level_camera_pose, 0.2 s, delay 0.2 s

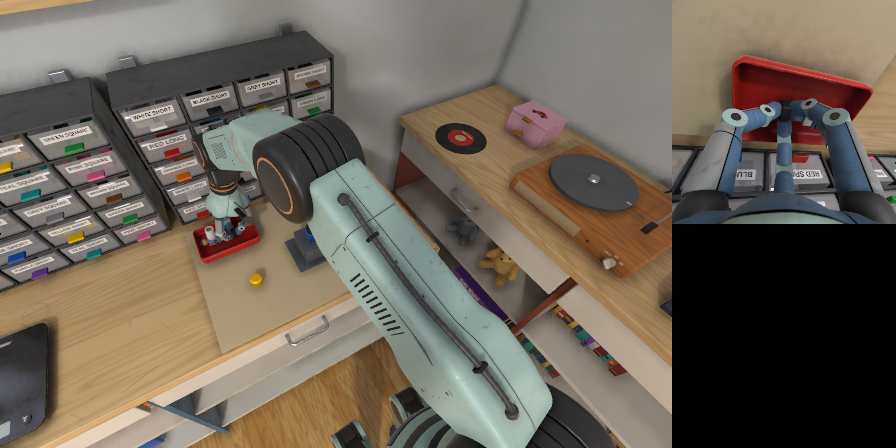R -265 658 500, -11 99 -6, -97 -12 -20, 10, tips 0 -11 146, 13 8 146, -11 7 146. Base. Head -28 52. Camera 693, 0 78 62, 100 0 0
R434664375489599494403488480010t500500500i500500500m500500500 B500500500 E500500

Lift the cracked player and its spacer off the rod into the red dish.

R434665375489599494403488480000t500503498i495496497m504498498
